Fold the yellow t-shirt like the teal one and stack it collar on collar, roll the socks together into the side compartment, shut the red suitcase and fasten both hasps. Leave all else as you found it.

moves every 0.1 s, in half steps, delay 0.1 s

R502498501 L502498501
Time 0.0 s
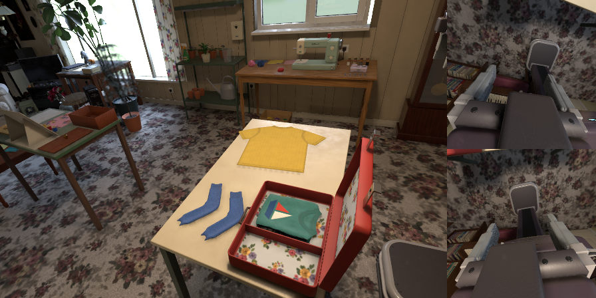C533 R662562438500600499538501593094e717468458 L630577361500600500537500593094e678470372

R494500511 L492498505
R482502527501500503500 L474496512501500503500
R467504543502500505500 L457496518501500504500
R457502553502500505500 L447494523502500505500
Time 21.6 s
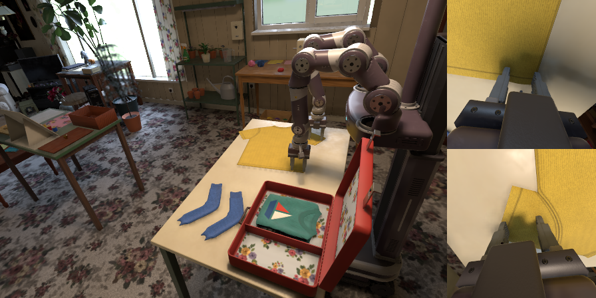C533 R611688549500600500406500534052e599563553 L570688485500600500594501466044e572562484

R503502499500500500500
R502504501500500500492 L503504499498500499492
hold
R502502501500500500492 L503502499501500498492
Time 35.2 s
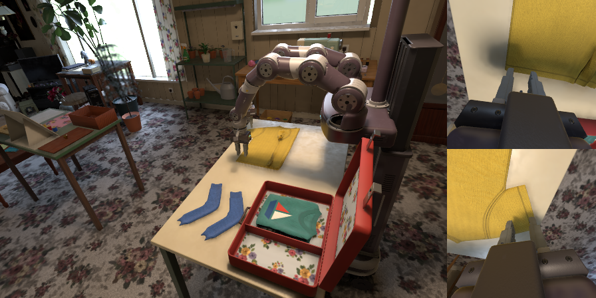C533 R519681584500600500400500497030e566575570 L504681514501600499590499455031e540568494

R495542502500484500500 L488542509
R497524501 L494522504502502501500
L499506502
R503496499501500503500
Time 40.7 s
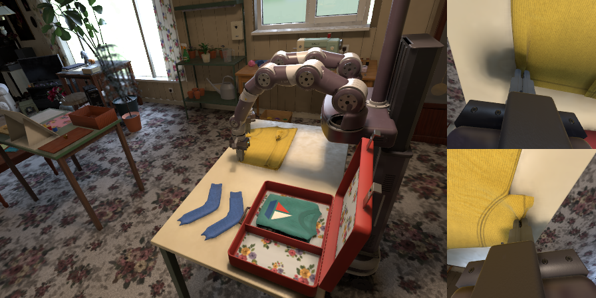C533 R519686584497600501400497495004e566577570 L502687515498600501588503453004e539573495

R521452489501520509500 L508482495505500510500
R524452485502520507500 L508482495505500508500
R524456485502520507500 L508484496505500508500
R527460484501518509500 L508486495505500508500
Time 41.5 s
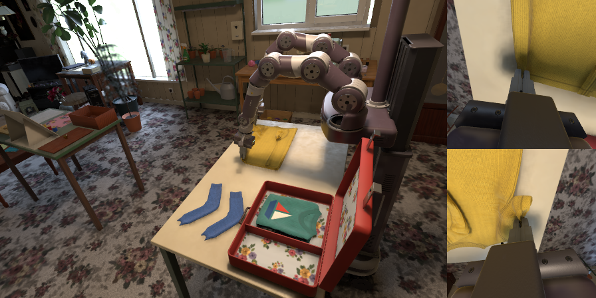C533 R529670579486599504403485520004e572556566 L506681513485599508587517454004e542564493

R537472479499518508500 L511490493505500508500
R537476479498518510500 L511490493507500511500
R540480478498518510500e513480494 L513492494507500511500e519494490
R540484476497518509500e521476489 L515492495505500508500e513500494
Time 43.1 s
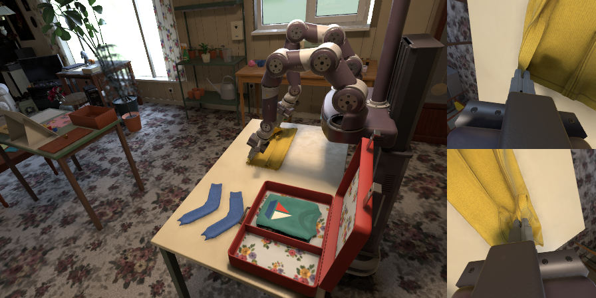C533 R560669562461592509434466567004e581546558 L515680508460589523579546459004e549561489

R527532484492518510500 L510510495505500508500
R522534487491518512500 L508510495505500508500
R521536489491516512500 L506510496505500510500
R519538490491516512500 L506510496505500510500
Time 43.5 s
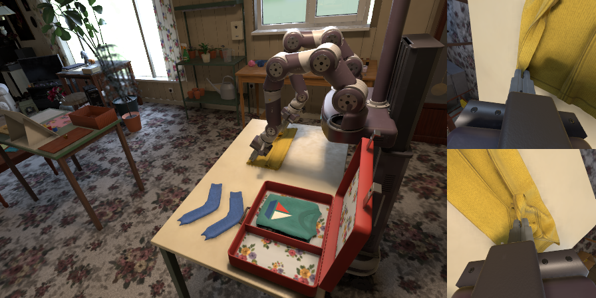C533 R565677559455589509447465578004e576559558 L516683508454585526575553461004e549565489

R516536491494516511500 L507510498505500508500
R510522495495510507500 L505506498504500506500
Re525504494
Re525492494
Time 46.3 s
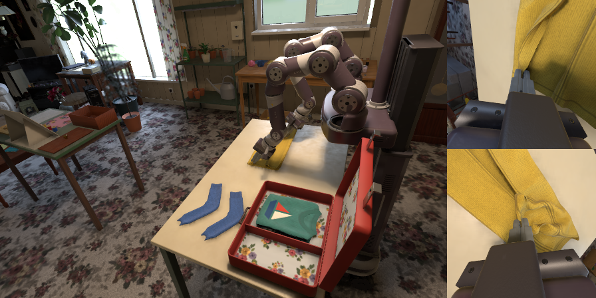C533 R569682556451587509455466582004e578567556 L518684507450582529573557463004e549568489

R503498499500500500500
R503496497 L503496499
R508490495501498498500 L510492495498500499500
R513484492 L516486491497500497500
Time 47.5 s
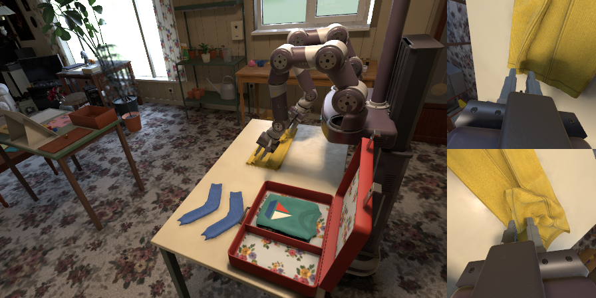C533 R574672556459591508445468577022e582552555 L525674503459588524578547459022e553555487

R496444541507480475500 L510438491487500476500
R494444540505478474500 L510440491487498476500
R494442540503478475500 L510438491487500478500
R496444541501480475500e534448512 L510440491487500478500
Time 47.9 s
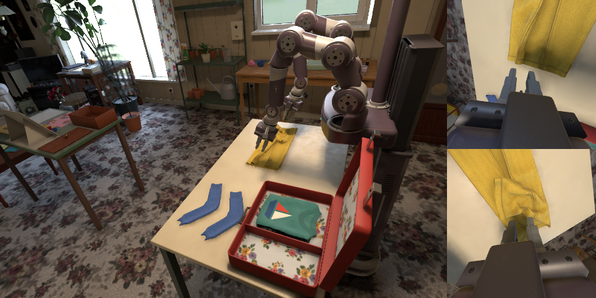C533 R573661565475596508429476567022e592536559 L527662501474595515584530456022e558541483

R497454533499484480500 L507452492488500481500
R494464523498486487500 L504462495492500487500
R498474523498488489500 L504472495493500489500
R500472523500490489500 L505468493493500489500
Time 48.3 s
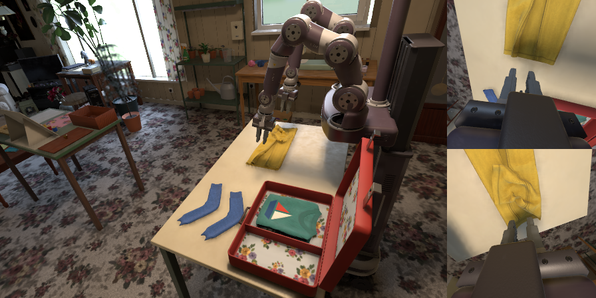C533 R571650572488599504418488556022e598527562 L528651499487599507587515454022e562531481

R501462528497486486500 L507460492490500486500
R498452533493482483500 L507450492490500481500
R497462525495486485500 L506460494493500485500
R498484510
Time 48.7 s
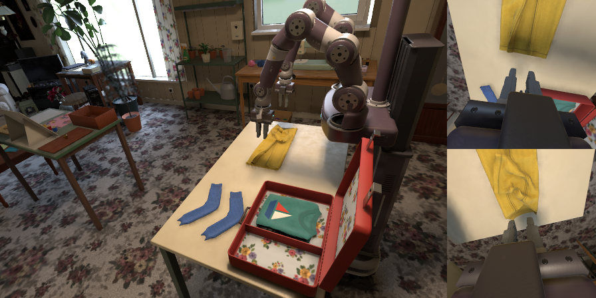C533 R571642578498600500412498547022e601524563 L530643498498600501588502453022e564527479

hold
hold
R501510498500492500524 L503498499
R499524497500484500500
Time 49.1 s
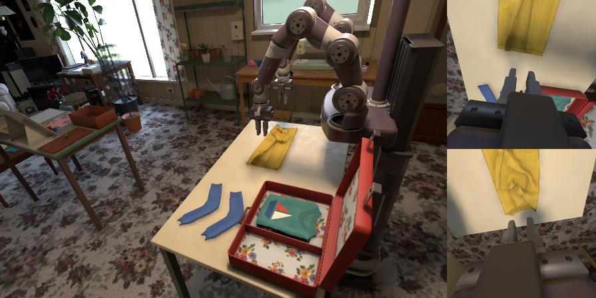C533 R570642578500600500411500546022e601524564 L530642498500600500588500453022e564527479

R496536499499480502500
R496540499499476502500
R497546497500472500500
R495548496502470501500
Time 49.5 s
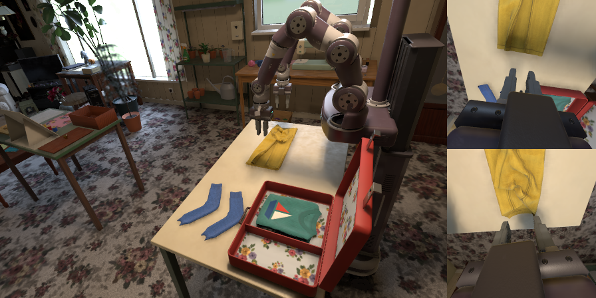C533 R569650578500600500405500531046e595530566 L530642498500600500588500453022e565527479

R495552496501468503500
R495554496499466502500
R497554497500468500500
R494552498500468500500
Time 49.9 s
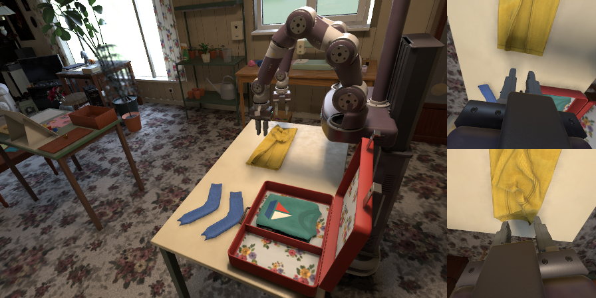C533 R568660578500600500401500511046e589536568 L530642498500600500588500453022e565527479

R495546496499470502500
R497542497499474502500
R496534499501478503500
R498528499501482503500
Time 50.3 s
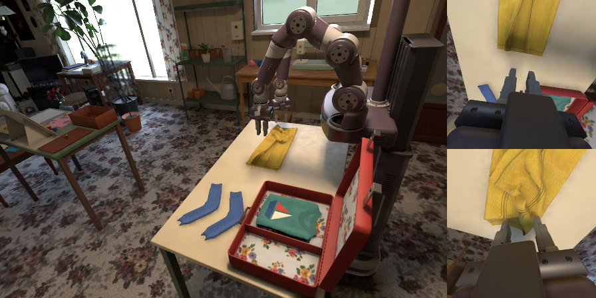C533 R567671577500600500401500487046e582547571 L530642498500600500588500453022e565527479

R501516498
R501504498500498500500
hold
hold
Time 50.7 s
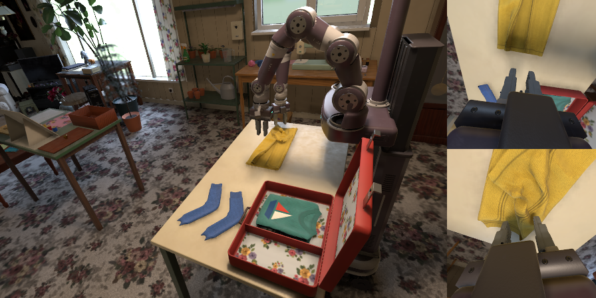C533 R566674577500600500402500481046e581549571 L530642498500600500588500453022e565527479

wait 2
R503508499
R503520497
R505528493
R505530493
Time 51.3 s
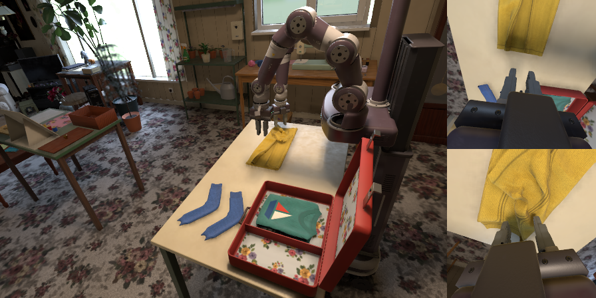C533 R567677577500600500402500481046e580552572 L530642498500600500588500453022e565527479

R504528495
R504522495
R504512495
hold
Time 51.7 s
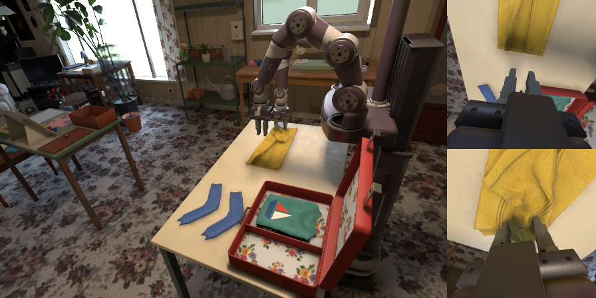C533 R567682576500600500402500482046e578556572 L530642498500600500588500453022e565527479

hold
R500498500
R500498500500498500492
hold
R503498499500500500492
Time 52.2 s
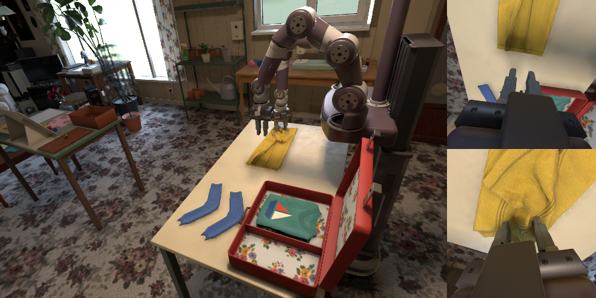C533 R567683576500600500402500481038e578557572 L530642498500600500588500453022e565527479

hold
R501500498500500500492
hold
R500498500500500500492
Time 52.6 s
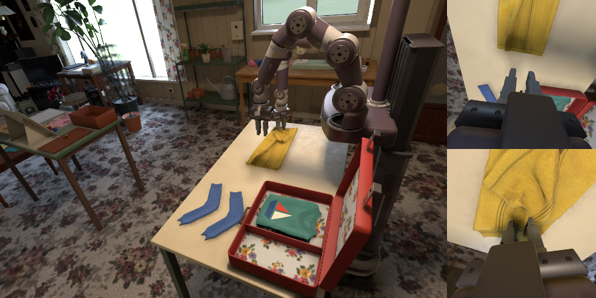C533 R567683576500600500402500481023e578557572 L530642498500600500588500453022e565527479

hold
R503498499502500501494
hold
R503498499500500500497
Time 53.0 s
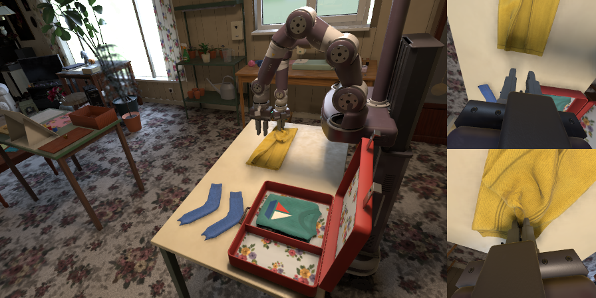C533 R567683576500600500402500481008e578557572 L530642498500600500588500453022e565527479

hold
R500498500500500500497
hold
hold
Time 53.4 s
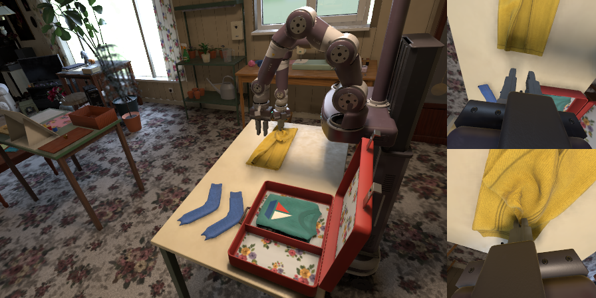C533 R567683576500600500402500481003e578557572 L530642498500600500588500453022e565527479

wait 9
R496498505500494500500
R490496509500490500500
R486494510500486500500
R486494510500486500500
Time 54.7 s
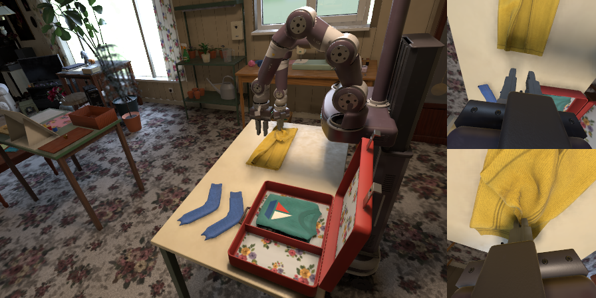C533 R566683577500600500403500477003e578557572 L530642498500600500588500453022e565527479

R487494512500486500500
R487494512500486500500
R488494510500486500500
R488494510500484500500
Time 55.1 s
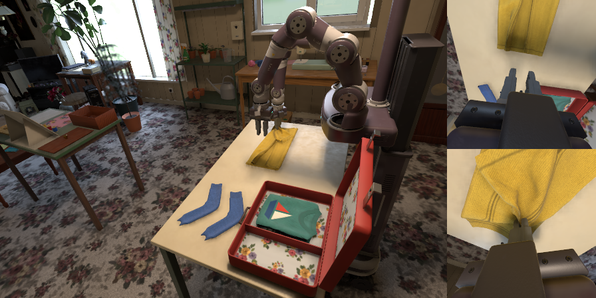C533 R562682579500600500406500466003e578557573 L530642498500600500588500453022e565527479

R491496512500484500500
R498500512502484501500
R502502513502482501500
R503502514499482502500
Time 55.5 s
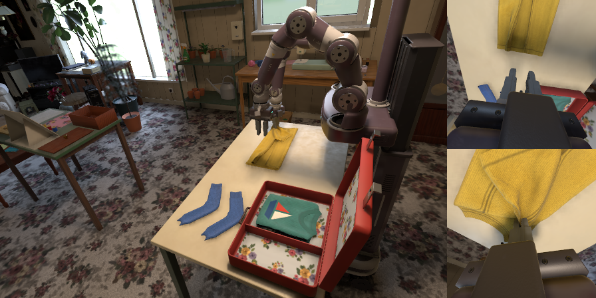C533 R561682582500600500410500456003e578557575 L530642498500600500588500453022e565527479

R502502513499482502500
R502502511500482500500
R505502508500486500500
R507504505500488500500
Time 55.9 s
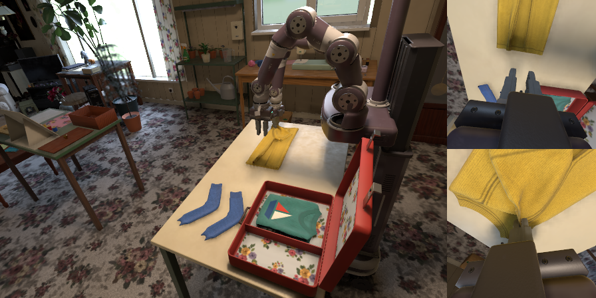C533 R561682585500600500417500444003e578558577 L530642498500600500588500453022e565527479

R509506503500490500500
R508506503502490501500
R508506503502490501500
R508504503500492500500
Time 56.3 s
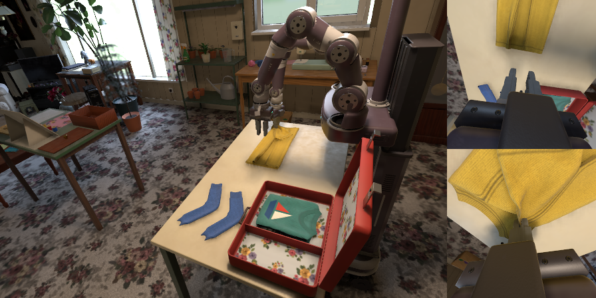C533 R562684586500600500421500439003e578559578 L530642498500600500588500453022e565527479

R506502502
R503498499500498500500
R503498499
hold
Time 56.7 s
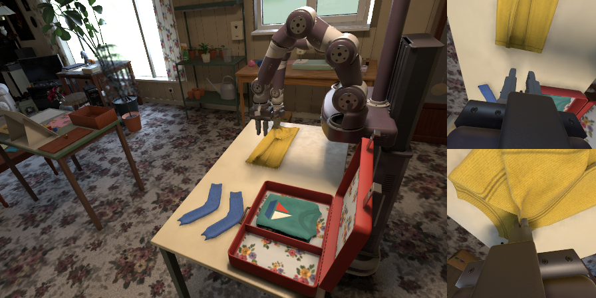C533 R563685586500600500423500436003e579559578 L530642498500600500588500453022e565527479

hold
R497498501
R493498502
R493500502
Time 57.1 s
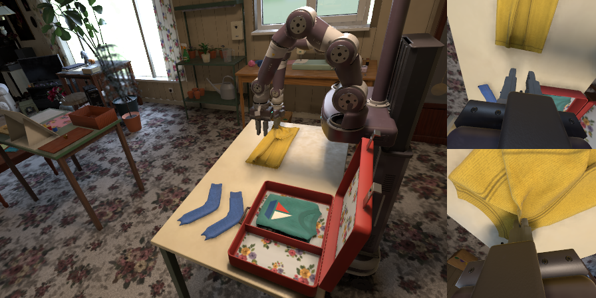C533 R563685586500600500423500436003e578560578 L530642498500600500588500453022e565527479

R494500500
R494500500
R493498502
hold
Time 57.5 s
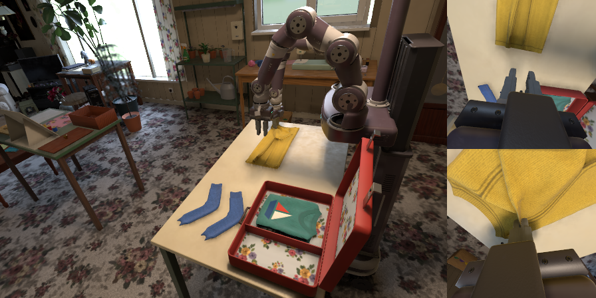C533 R561685586500600500423500436003e578560578 L530642498500600500588500453022e565527479

hold
hold
hold
R503498499500498500517
hold
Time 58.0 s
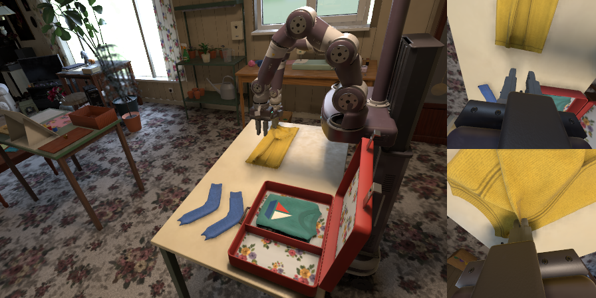C533 R561685587500600500423500436003e578560578 L530642498500600500588500453022e565527479

hold
R503492499
R503472497500504500500
R503450497500508500500
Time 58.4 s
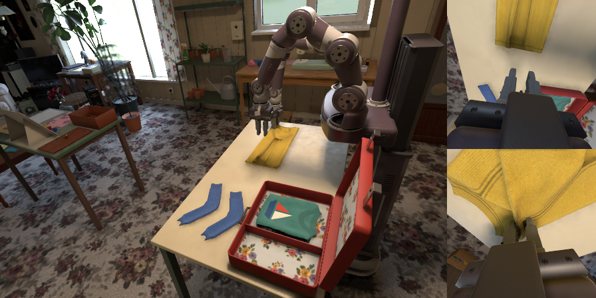C533 R561683587500600500423500436020e579558578 L530642498500600500588500453022e565527479

R501438496500510500500
R503438497500512500500
R509446493500520500500
R516454491501528498500
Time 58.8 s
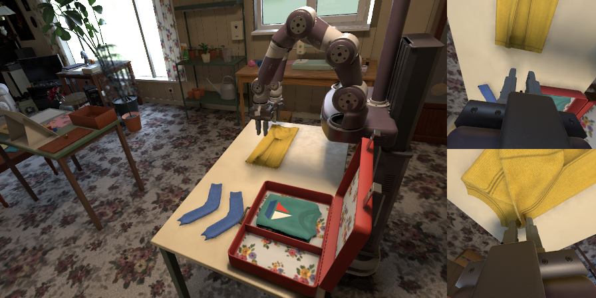C533 R562670586499600500417500444020e583547575 L530642498500600500588500453022e565527479

R519458488499534497500
R520458486498536499500
R520458486500534500500
R520458486500534500500
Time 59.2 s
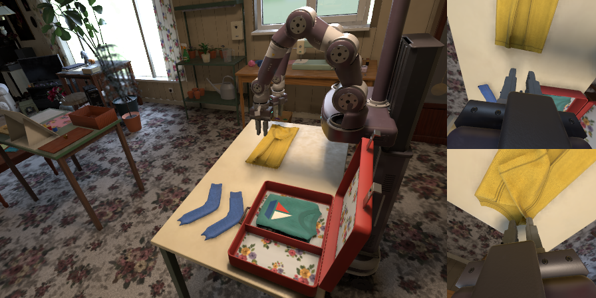C533 R566662583500600500406500467020e588539572 L530642498500600500588500453022e565527479

R517458487500534500500
R517458487500534500500
R519456488501534498500
R520456486501534498500
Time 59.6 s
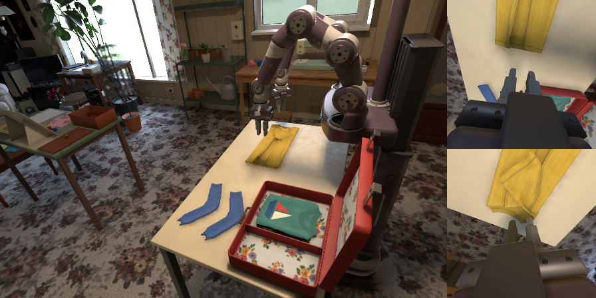C533 R569653581500600500400500491020e594532568 L530642498500600500588500453022e564527479

R520458486498534499500
R519458488500534500500
R519458488500536500500
R518456485500536500500
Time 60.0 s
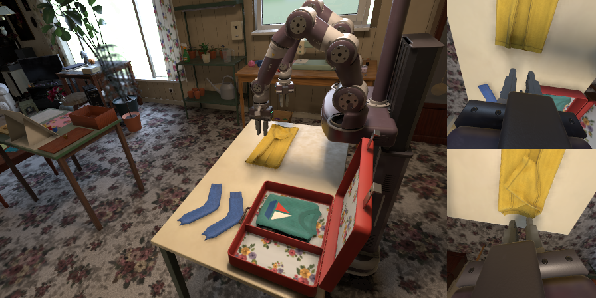C533 R573644578500600500401499516020e601525564 L530642498500600500588500453022e564527479

R520456486498534499500
R517460487499530497500
R512476491501520498500
hold
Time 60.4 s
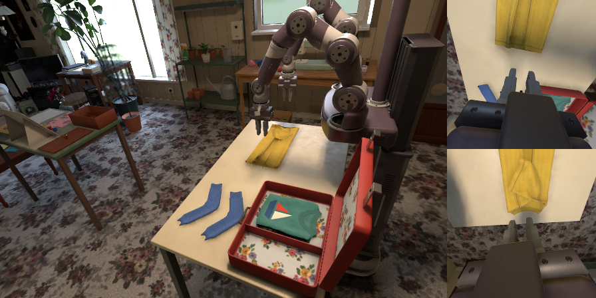C533 R576637576500600500407500536020e607520561 L530642498500600500588500453022e564527479

R503498499
hold
hold
B495500500
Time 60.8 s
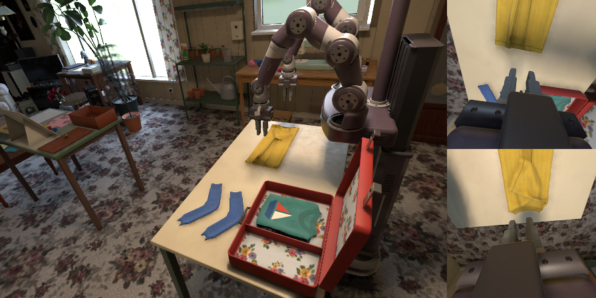C533 R576637576500600500407500537020e608519560 L530642498500600500588500453022e564527479

B487499500
B477498500
B468497500
B459496500
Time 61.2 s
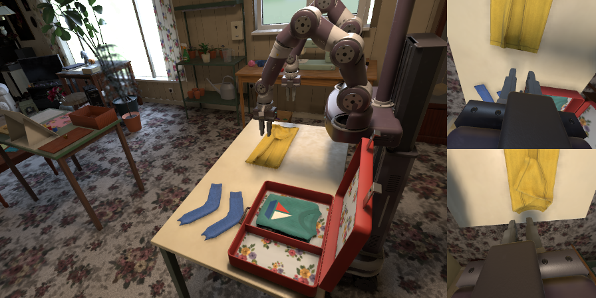C533 R584637573501600500407501537020e617519558 L537642495500600500588500453022e573527476

B451495501
B444495501
B439495500
B434494500
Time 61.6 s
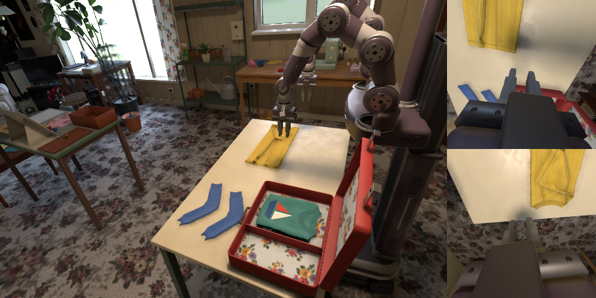C533 R606637567500600500407500537020e638519551 L559642489500600500588500453022e594527469

B430493500
B429493501
B429494501
B428494501
